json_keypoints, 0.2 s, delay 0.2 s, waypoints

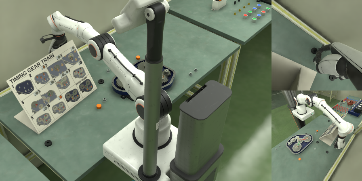R 784 -90 68, -52 0 -85, 85 -4 -52, 0, tips 46 111 134, 41 154 172, 8 57 91, -14 54 83, -31 53 77. Base. Camera -576 793 1322, 50 -54 -67, -73 -68 0
{"arm": {"points": [847.0, -89.8, 170.6, 775.6, -89.8, 73.6, 792.7, -90.7, 63.2], "thumb": [46.4, 111.0, 134.2], "index": [40.9, 154.2, 172.4], "middle": [8.0, 56.8, 90.5], "ring": [-13.8, 53.7, 83.2], "little": [-31.0, 53.2, 76.9]}, "base": [0.0, 0.0, 0.000]}

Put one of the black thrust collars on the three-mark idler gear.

{"arm": {"points": [831.4, -142.0, 167.8, 759.2, -141.4, 71.5, 776.1, -142.4, 60.9], "thumb": [46.3, 111.4, 134.3], "index": [39.9, 155.9, 172.7], "middle": [8.1, 56.9, 90.4], "ring": [-13.8, 52.9, 84.4], "little": [-30.7, 53.3, 76.8]}, "base": [0.1, -0.2, 0.000]}
